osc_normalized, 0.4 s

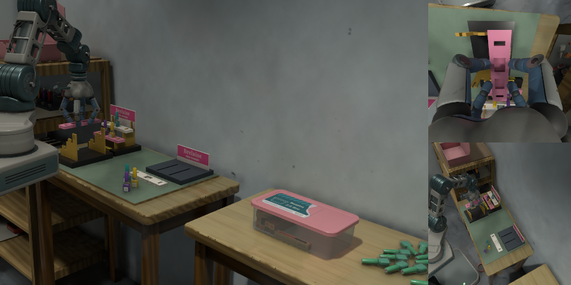R 549 192 159, 0 0 -100, 83 55 0, 54, tips 0 -36 157, 37 0 157, 0 37 157, -36 0 157. Camera -843 -1136 635, 85 45 -28, 48 -88 4

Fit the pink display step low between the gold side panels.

[-0.054, 0.034, -0.274, -0.006, 0.002, -0.016, 0.50, 0.000, 0.000, 0.000, 0.000, 0.000, 0.000, 0.000, 0.000, 0.000, 0.000, 0.000, 0.000]
